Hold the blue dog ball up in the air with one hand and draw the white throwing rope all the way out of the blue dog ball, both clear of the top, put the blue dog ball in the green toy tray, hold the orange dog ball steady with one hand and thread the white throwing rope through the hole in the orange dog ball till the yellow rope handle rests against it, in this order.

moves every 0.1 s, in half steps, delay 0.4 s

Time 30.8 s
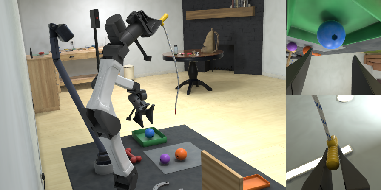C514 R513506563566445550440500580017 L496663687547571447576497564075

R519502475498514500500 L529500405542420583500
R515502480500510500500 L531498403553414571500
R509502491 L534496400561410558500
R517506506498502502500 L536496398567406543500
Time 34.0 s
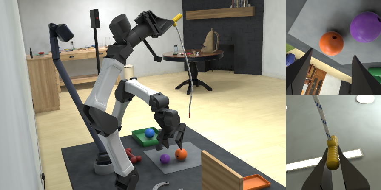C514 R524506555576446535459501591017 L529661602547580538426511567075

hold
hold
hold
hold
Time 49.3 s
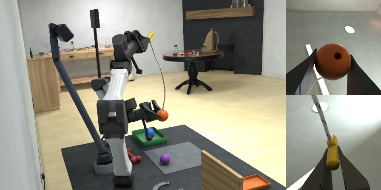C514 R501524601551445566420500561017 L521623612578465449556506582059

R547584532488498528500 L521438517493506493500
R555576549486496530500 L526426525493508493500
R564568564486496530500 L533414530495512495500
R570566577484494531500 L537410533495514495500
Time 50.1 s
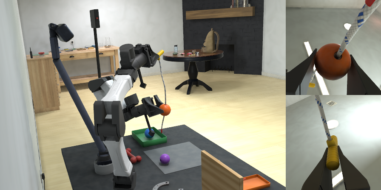C514 R512545606562463569423491564017 L525616617578462450556506583059

R565542561488494532500 L552440525501522506500
R566550567486496532500 L554440527501522506500
R565554570484496533500 L553438529501520506500
R562556566484496533500 L546432528499520504500
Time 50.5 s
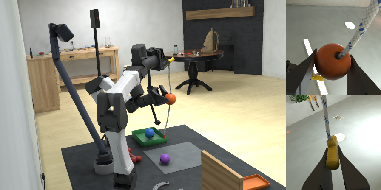C514 R523553615566476571425487565017 L532606623577460449557506582059

R555554557486498530500 L538432523498518502500
R547550546486498526500 L531440518498518500500
R533544534489498522500 L520454513
R522534523490498518500 L513468508
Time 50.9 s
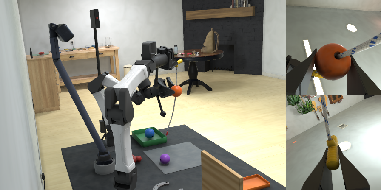C514 R534557625568488572427480565017 L542597631574463445562507578059

R512526512
hold
L500482498
hold
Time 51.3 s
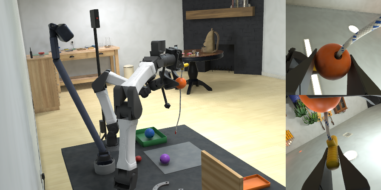C514 R542562633568499573429476566017 L548588635572462441566507575059

hold
hold
hold
hold
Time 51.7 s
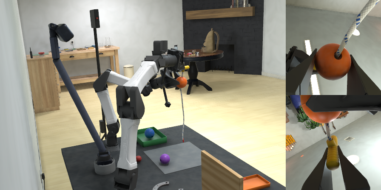C514 R543564634568504573430475566017 L549588635570464439568509573059

hold
hold
hold
hold
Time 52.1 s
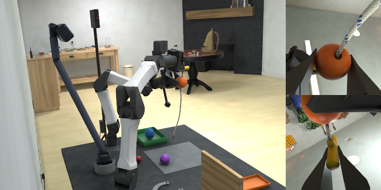C514 R543565634568504573430475567017 L549588635570464438568509573059

hold
hold
R502492498504500501500
R495484497508502499500
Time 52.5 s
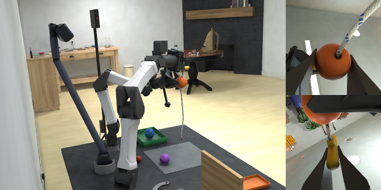C514 R543565634568504573430475567017 L549588635570464438568509573059

R495492497
R494502499
R494512501
R494510499
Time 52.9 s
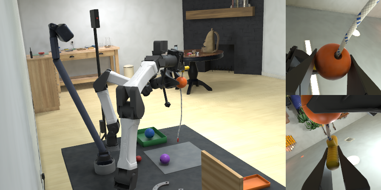C514 R543565634568504573430475567017 L549588635570464438568509573059

R491500495
R489492493
R491486491
R491484493510502497525
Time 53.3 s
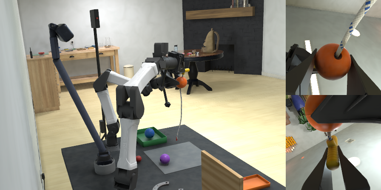C514 R543568635568506573430475567017 L549588635570464438568509573059

hold
R493484493508502497500
hold
hold
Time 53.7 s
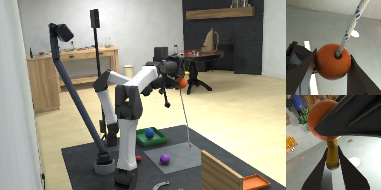C514 R542572636568505573430475566017 L549589635571465438568510573059

hold
hold
hold
R489478492
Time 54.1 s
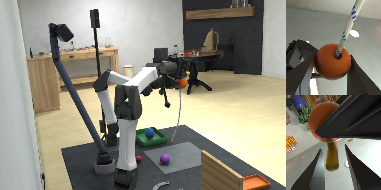C514 R542573636568504573430475567042 L549589635571465438568510572059

hold
hold
R483478482505500495500 L490452503498498484500
R474478471503500495500 L482436505499496478500
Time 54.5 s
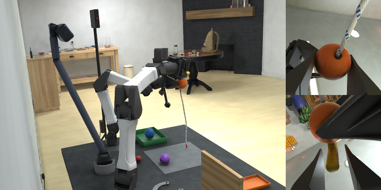C514 R543573636568504573430474567042 L549589635571465438568510572059

R456482450499500496500 L480432505499496476500
R439484430498500498503 L482436505
R426488408494500499500 L491454507500498484500
R422500392490500501505 L499478508503500492500
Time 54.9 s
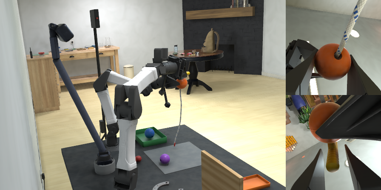C514 R542573636568504573430474567042 L549589635571465438568510573059

R428524381480498505500 L501488508508506497500
R440554377471498510506 L501496504514514500500
R452588376460496516500 L500504500523524505500
R458616377452494519506 L499512494532536510500
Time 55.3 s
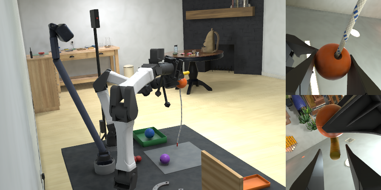C514 R536572629568504573430475566045 L548588635570465438568509573059

R464636374445494522500 L494522489538546515500
R460642372443492524506 L490532485543552520500
R458640375443492524500 L483542482548558523500
R458634373443490526505 L479552483548560527500
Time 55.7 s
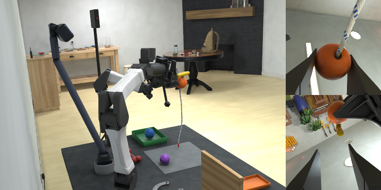C514 R527572612567509574430477567054 L549589636569468435570507571059

R458632375445490526500 L477564481548560527500
R457626381447488524503 L477578477549556529500
R457614395453488523500 L477606477549546531500
R458596415460488520500 L476638475551536531500
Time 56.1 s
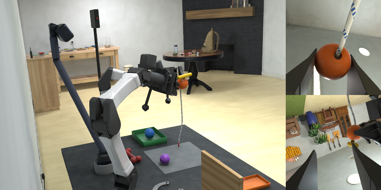C514 R523588595565530570431486571066 L550591635557485419582502557059

R467568440470490514500 L469672470551526529500
R477546463 L471692468550518525500
R483530478 L480692473549510519500
L491686479548504511500
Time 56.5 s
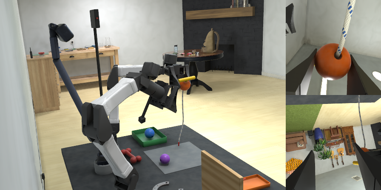C514 R520603578561551561431495572074 L552594633537509408593498537059

L500682484548502507500
L508678487545500504500
L519668491542500498500
L524656497538498495500
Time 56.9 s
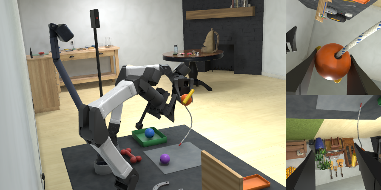C514 R516610572556560557429499571074 L549617628524533409596504526059

L526638500533498493500
L526614500527498492500
L524586501521500491500
L522560501515500490500
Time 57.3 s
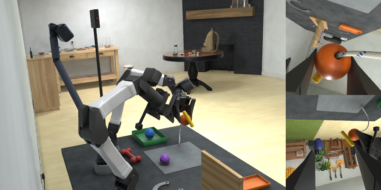C514 R516611571556561557429500570074 L546642624518552417596507525059

hold
L514522500507500493500
hold
hold
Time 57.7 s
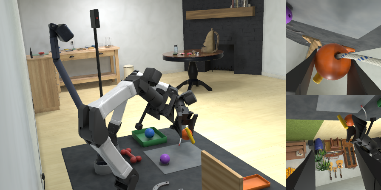C514 R516611571556561557429500570074 L547661624517564425596505527059

hold
hold
hold
hold
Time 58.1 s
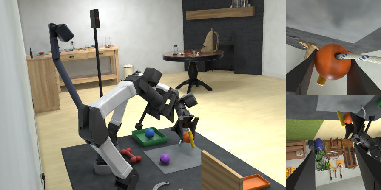C514 R516611571556561557429500570074 L549664624519566427596502527059

hold
hold
L507514493504504499500
L510518488510508503500
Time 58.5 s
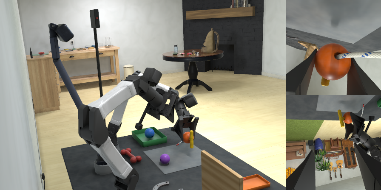C514 R516611571556561557429500570074 L549664624519566428596502527059

L518530481519512503500
L527536474527518504500
L526540470533520501500
L514542474535520503500
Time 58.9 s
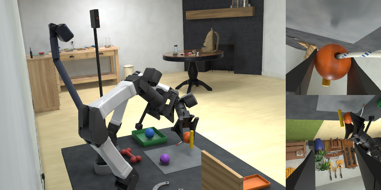C514 R516611571556561557429500570074 L549664624519566428596502527059

L492536485535514505500
L473526494531506506500
L470516500527502502500
L472510500524498497500
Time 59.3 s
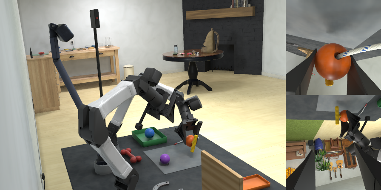C514 R516611571556561557429500570074 L552668621514572432598501521059

L462510503526498500500
L451510507531498504500
L456504504537498503500
L464500503538498501500
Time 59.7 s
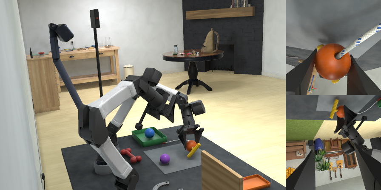C514 R516611571556561557429500570074 L551672617508581442599501515059

L466504505537496503500
L465506507531496508500
L467506509523496509500
hold
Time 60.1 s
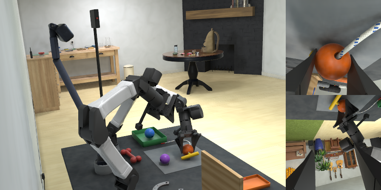C514 R516611571556561557429500570074 L545676617506588453599501514059

hold
L484506512509494509500
hold
L483506510
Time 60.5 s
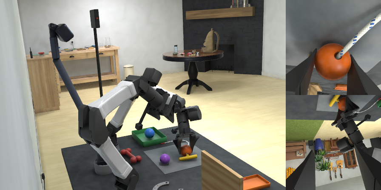C514 R516611571556561557429500570074 L543676616508593464599497514059

hold
hold
L486508504509498507500
L488510500513498508500
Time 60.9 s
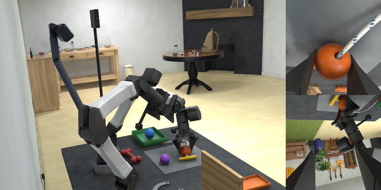C514 R516611571556561557429500570074 L543676616508594466599497515059

L489512492517498508500
L493516483517498506500
L495518477515498506500
L496522470
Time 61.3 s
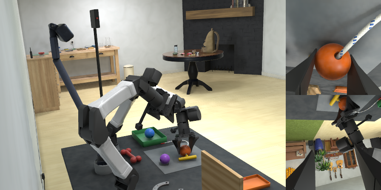C514 R516611571556561557429500570074 L542676616508594467599497515059

L498524470507500505500
L496526472
hold
hold
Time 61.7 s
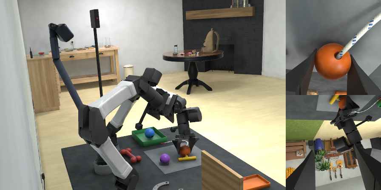C514 R516611571556561557429500570074 L542676616507596473599497516059

hold
hold
hold
hold
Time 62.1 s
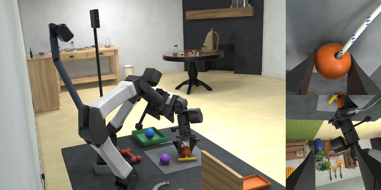C514 R516611571556561557429500570074 L542676614507597477599497516059

hold
hold
hold
hold
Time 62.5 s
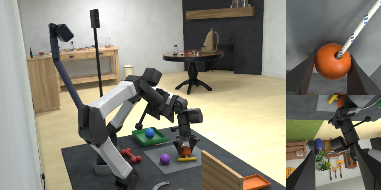C514 R516611571556561557429500570074 L542676614507597477599497516059

hold
hold
hold
hold
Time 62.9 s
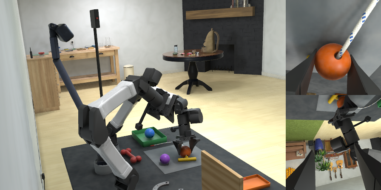C514 R516611571556561557429500570074 L542676614507597477599497516059

hold
hold
hold
hold
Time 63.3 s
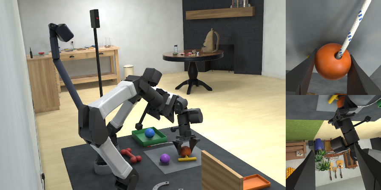C514 R516611571556561557429500570074 L542676614507597477599497516059

hold
hold
hold
hold
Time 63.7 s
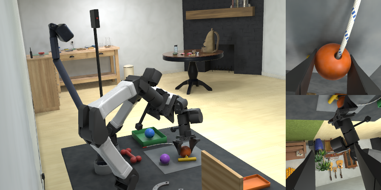C514 R516611571556561557429500570074 L542676614507597477599497516059

L495526482495504505500
L496526484492506503516
hold
hold
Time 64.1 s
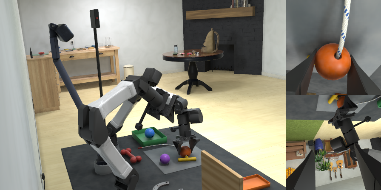C514 R516611571556561557429500570074 L542676614507597477599497516059

hold
hold
hold
hold
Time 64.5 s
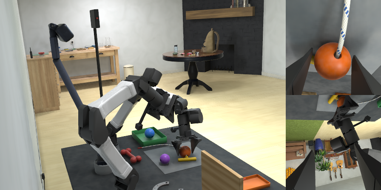C514 R516611571556561557429500570074 L542676613507597476599497516075

L493518495499504504500
hold
L493514497
L494496503498502502500
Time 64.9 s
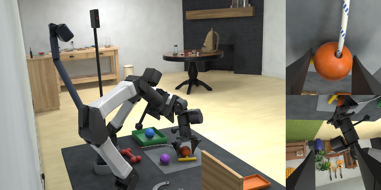C514 R516611571556561557429500570074 L543677613507596474599497515075

L495472509
L494454513
L492436517496502501500
L497416519490500497500
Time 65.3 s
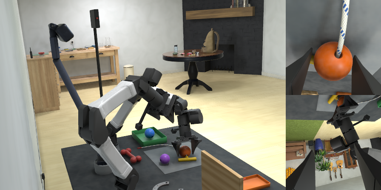C514 R516611571556561557429500570074 L543677612507596474599497515075

L501400522483500494500
L503396524474498490500
L505398521464498487500
L503404522456498488500
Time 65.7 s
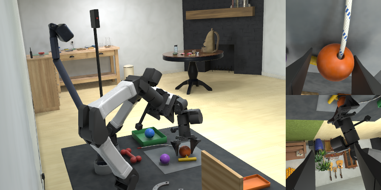C514 R516611571556561557429500570074 L542676614505597476599499515075

L497412525450498489500
L497418523446498492500
L496420517444500490500
L495420511446502490500
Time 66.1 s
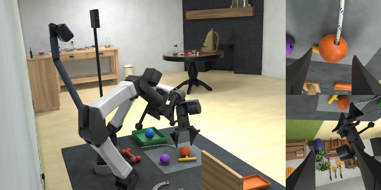C514 R516611571556561557429500570074 L542665618508595469598497517075

L495424507448502489500
L494434501456504490500
L496448499466504491500
L497464492477506493500
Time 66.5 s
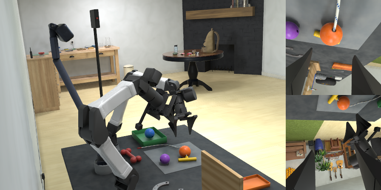C514 R516611571556561557429500570074 L542654624514586451597497523075

L497476490
hold
hold
L493498497498500498495
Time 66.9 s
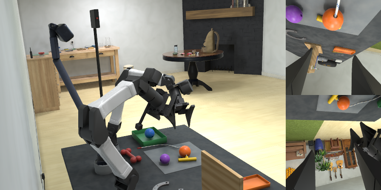C514 R516611571556561557429500570074 L542647627518575437597498525075

L492512501504496499483
L487536508510492503500
L484560516519488503484
L483578525525484503500
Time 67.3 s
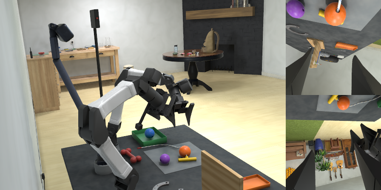C514 R516611571556561557429500570074 L542644627517571432597499524075

L484592527531482502491
L490600528531480502500
L497602523529482502500
L508590513
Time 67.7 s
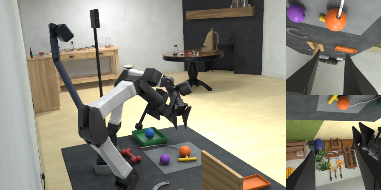C514 R516611571556561557429500570074 L540649627516573434597501525042

L518580501514488498500
L521574491
L518564485
L514550484
